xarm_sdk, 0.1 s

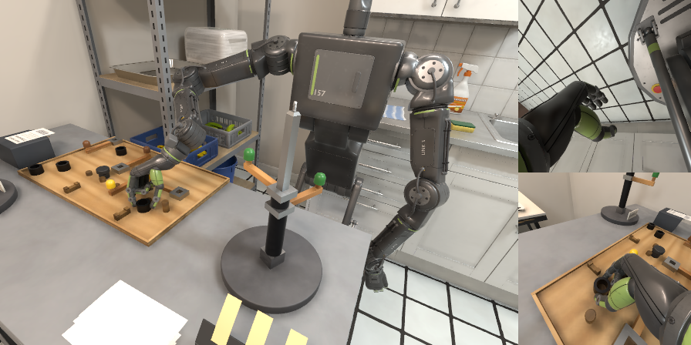R 541 -351 876, 43 19 -88, 44 -90 3, 19, tips 15 23 124, 15 70 125, 7 44 75, -10 40 66, -22 39 60. L 43 282 462, -87 5 -49, -47 -40 79, 50, tips 15 -14 125, 21 -79 126, 4 -80 125, -12 -80 122, -28 -82 109. Base. Camera 909 158 1327, -78 -37 -51, -47 88 7
right.set_servo_cartesian([541.2, -350.6, 876.0, 178.4, -27.9, 26.9])
right.set_gripper_position(167)
right.move_thumb(15.0, 23.2, 124.4)
right.move_index(14.9, 70.5, 125.4)
right.move_middle(6.6, 43.6, 74.6)
right.move_ring(-9.7, 40.4, 66.2)
right.move_little(-21.7, 38.9, 60.0)
left.set_servo_cartesian([43.2, 282.2, 461.9, 122.1, 21.4, -80.1])
left.set_gripper_position(442)
left.move_thumb(15.0, -14.5, 124.6)
left.move_index(21.0, -79.2, 125.6)
left.move_middle(4.0, -79.6, 125.3)
left.move_ring(-12.4, -79.6, 121.7)
left.move_little(-27.6, -82.1, 109.5)
base.move(0.0, 0.0, 0.0)

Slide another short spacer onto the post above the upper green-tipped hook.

right.set_servo_cartesian([541.2, -350.6, 875.7, 178.4, -27.9, 26.9])
right.set_gripper_position(21)
right.move_thumb(15.5, 32.0, 122.5)
right.move_index(16.4, 61.7, 123.5)
right.move_middle(6.6, 43.6, 72.6)
right.move_ring(-9.8, 40.4, 64.1)
right.move_little(-20.7, 38.9, 58.0)
left.set_servo_cartesian([43.0, 282.1, 461.9, 122.2, 21.4, -80.1])
left.set_gripper_position(440)
left.move_thumb(15.5, -13.9, 124.2)
left.move_index(21.0, -79.3, 125.6)
left.move_middle(4.1, -78.9, 125.4)
left.move_ring(-12.4, -79.5, 121.7)
left.move_little(-27.5, -82.0, 109.5)
